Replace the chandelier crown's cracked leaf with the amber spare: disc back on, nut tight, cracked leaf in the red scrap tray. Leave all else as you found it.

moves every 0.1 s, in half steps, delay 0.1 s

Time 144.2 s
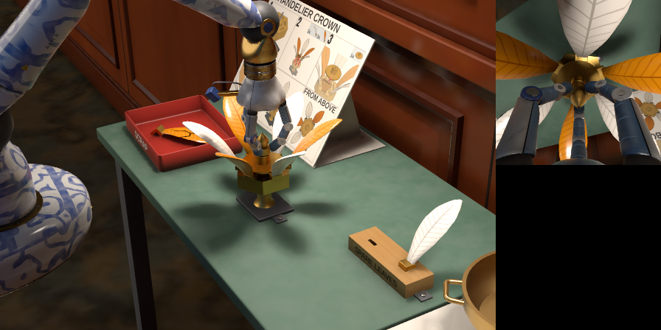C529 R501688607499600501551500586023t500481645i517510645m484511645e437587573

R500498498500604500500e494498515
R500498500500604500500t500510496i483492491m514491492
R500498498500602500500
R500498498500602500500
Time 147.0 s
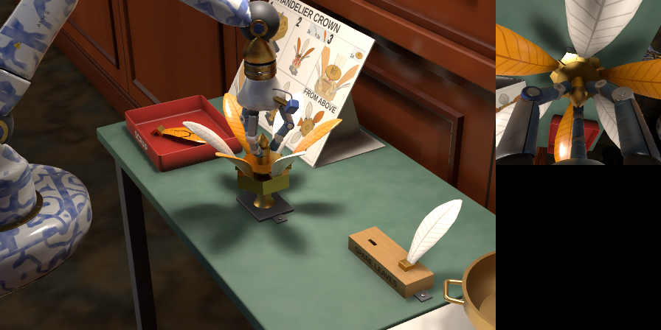C529 R501688607499600501401500483026t500479646i517511645m481511646e428591602

R500502500500428500500t500498500i502501500m499501500
R500500500500408500500m499501500
R500500500500398500500
R500500500500396500500
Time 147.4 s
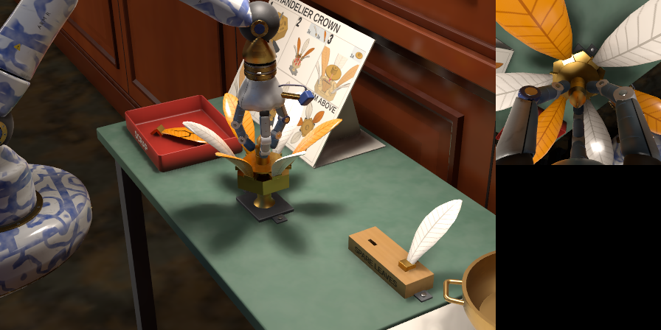C529 R501689607499600500435500424030t500477646i519512645m480512646e429589598

R500498500500396500500t500499500i502501500m499500500
R500498500502396500500t500498501i503501501m498501501
R500500500502398502500
R500500498500398500500
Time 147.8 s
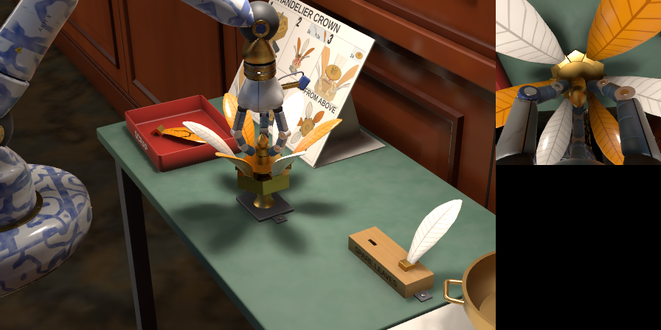C529 R501688607499600501499501400033t500475646i521513646m479512646e430588594

R500500500500396500500t500499500
R500500500500396500500m499500500
R502500500500396500500i501500500
R500500500500396500500
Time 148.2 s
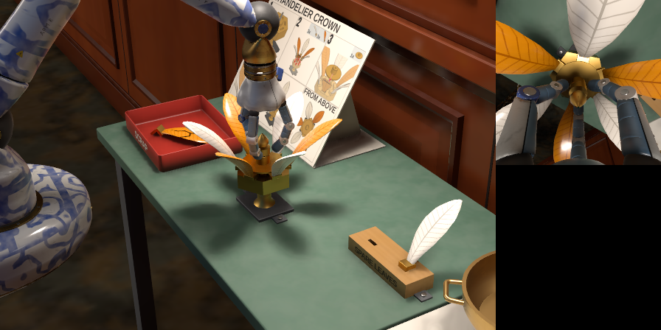C529 R501689607500600500570500429035t500474647i522513646m478513647e432587588

R500498498500398502500
R500498498500396502500
R500500500502396500500
R500500500502396500500
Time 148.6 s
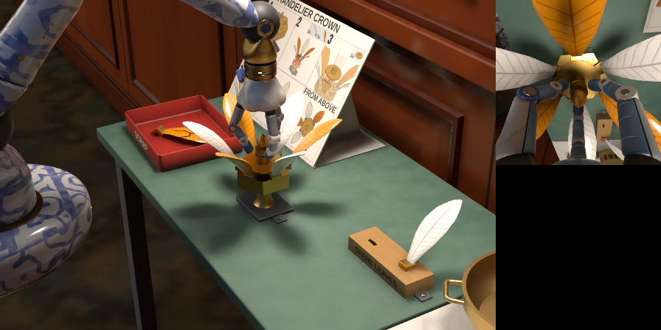C529 R501688607499600500600501500036t500474647i523513646m478513647e434587583

R500500500500396500500
R500500500500398500500
R500500500500396500500
R500500500500396500500
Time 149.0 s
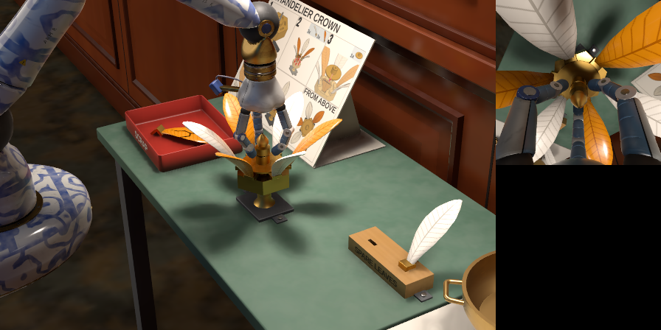C529 R501688607500600501562500579036t500474647i523513646m478513647e436587577

R500500500500398502500
R500500500500396502500
R500500500500398500500
R500500500500398500500
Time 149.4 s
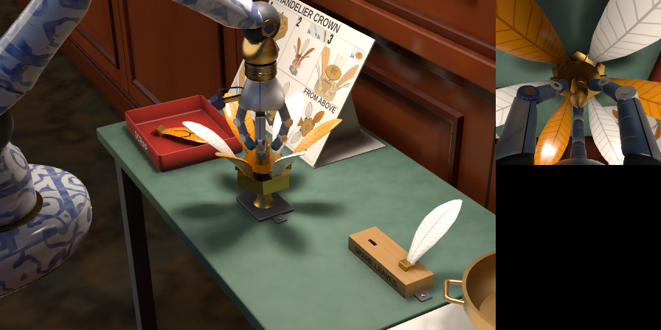C529 R501688607499600500488499599036t500474647i523513646m478513647e438587572

R500500500500396500500
R500500500502398500500
R500500500502396500500
R500500500500396500500
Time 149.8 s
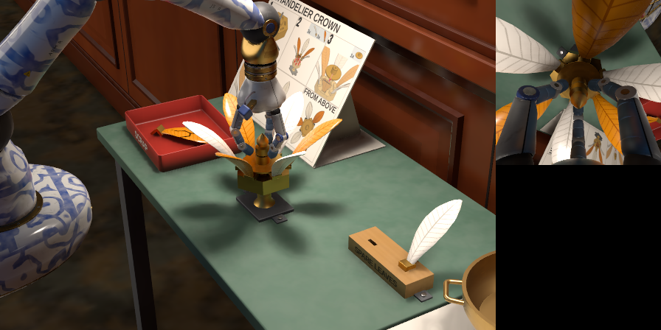C529 R501688607499600501427499569036t500474647i523513646m478513647e440588568

R500500500500396500500
R498500500500396500500e516514465
R500500498500398500500
R500500498500400500500
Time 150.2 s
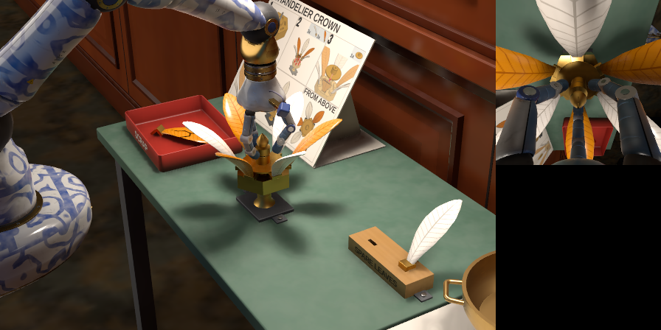C529 R501688607499600500401499487036t500474647i523513646m478513647e444592560

R500500500502418500500
R500500500502442500500e511514478
R500500500500470500500
R500500500500490500500
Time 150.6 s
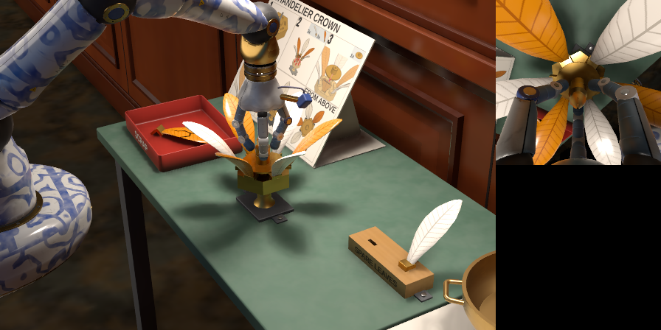C529 R501688607499600501417500444036t500474647i523513646m478513647e445594556

hold
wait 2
Rt500503500i498499500m502499500
Rt500505500i496498500m504498500
Rt500505500
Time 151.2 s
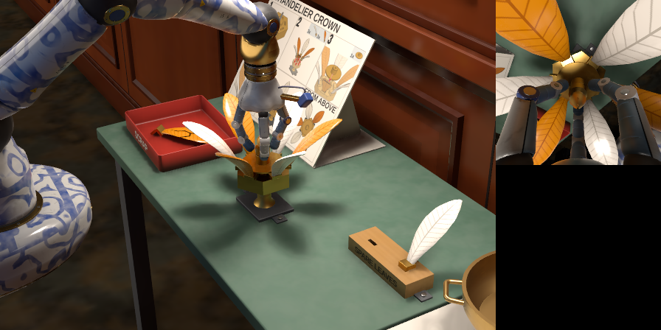C529 R501688607499600501418500443035t500475647i522513646m478513647e445594556

Rt500505500i496498500m504498500
Rt500502499i499499499m502499499
Rt500506497i493496496m508495496
Rt500511495i487493494m513492493
Rt500513494i485492493m515491492
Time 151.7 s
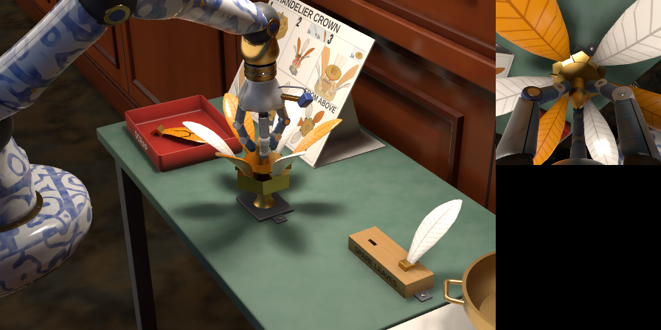C529 R501689607499600501418500443025t500479646i518510645m482511646e445594556

R500498500500504500500t500510496i489494495m512493494
R500498500500522500500t500509496i491495496m511493495
R500498500500544500500
R500498500500572500500
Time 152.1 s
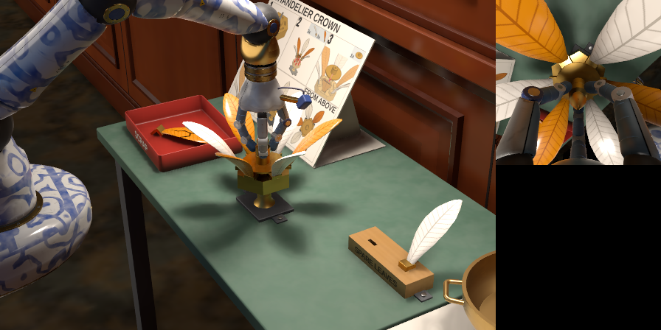C529 R501689607499600501412500453024t500480646i517509645m483510646e445594556

R500498500500594500500t500510496i489494495m512492494
R500498500498604500500t500511495i487493493m514491492
R500498500498604500500t500513494i486492492m515490491
R500498500500602500500i485491492m516489491
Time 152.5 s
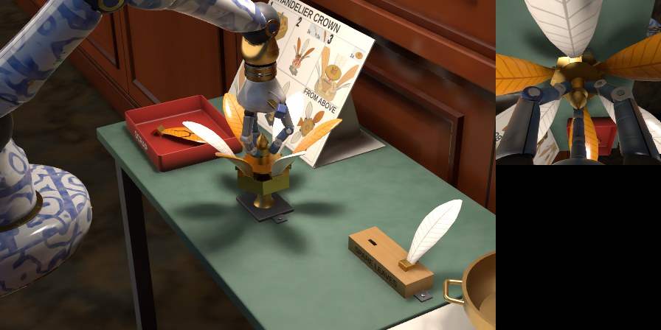C529 R501689607499600500405499532024t500480646i517509645m483511646e442591563

R500498500500602500500m516489491
R500498500500604500500i485492492
R500496498500604500500
R500496498498604500500
